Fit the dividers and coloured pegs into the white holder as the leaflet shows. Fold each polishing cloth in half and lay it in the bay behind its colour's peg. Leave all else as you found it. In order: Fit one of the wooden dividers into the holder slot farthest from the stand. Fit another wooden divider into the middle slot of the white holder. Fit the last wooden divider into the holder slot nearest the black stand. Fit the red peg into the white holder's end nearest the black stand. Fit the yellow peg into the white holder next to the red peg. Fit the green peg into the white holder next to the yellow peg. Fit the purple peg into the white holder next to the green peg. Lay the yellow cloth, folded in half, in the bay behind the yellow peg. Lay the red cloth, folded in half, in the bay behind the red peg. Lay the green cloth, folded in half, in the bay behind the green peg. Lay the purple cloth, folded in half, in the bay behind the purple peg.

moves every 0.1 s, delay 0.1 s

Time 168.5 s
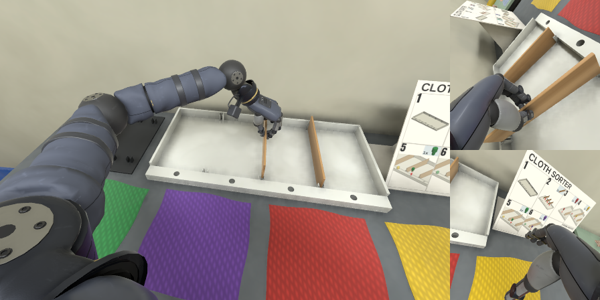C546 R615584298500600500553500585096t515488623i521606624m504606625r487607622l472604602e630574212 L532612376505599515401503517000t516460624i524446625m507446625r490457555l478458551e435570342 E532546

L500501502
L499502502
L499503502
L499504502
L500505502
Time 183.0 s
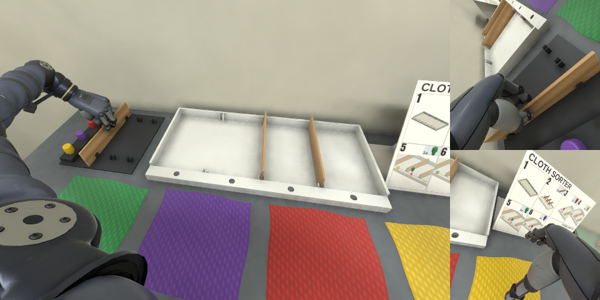C546 R615584298500600500553500585096t515488623i521606624m504606625r487607622l472604602e630574212 L397619392503598518401500517000t516461624i525446625m506446624r490460559l479460554e391560316 E532546

L500486500
L500481500r500499499l500499499
L502480499
L508482498
L515484498t505461476r499499499l500499499
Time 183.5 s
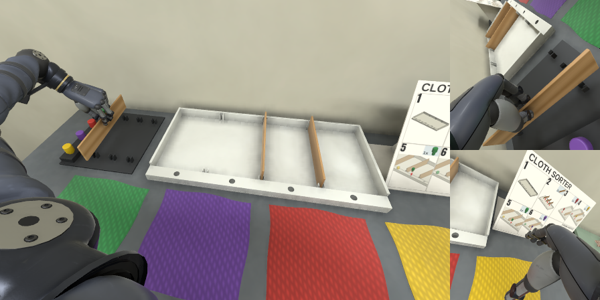C546 R615584298500600500553500585096t515488623i521606624m504606625r487607622l472604602e630574212 L398611392503598519401500516000t516460623i523446626m506447624r490459557l478459552e390558315 E532546

L525489497
L533493496
L540497495
L544499495
L546500495
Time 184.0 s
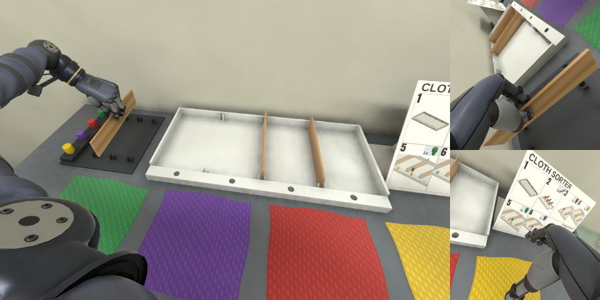C546 R615584298500600500553500585096t515488623i521606624m504606625r487607622l472604602e630574212 L412606390503598519401500516000t516460623i523446626m506447624r490458556l478458551e387554311 E532546

L545499495
L545499495
L546500495
L546500495
L545499495
